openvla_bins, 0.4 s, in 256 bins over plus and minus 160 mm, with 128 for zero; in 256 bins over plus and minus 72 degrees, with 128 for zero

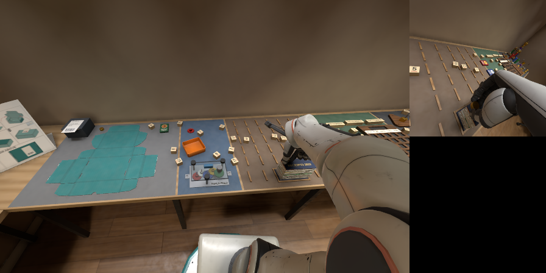R 381 102 697, -1 72 70, 79 -42 44, 15, tips 21 48 177, 34 85 179, 9 83 178, -14 57 90, -30 56 81. Base. Camera 1433, 0 -72 -69

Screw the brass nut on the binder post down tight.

128 129 129 128 163 162 1 130 140 124 127 122 126 127 123 125 128 129 123 128 129 124 128 128 128
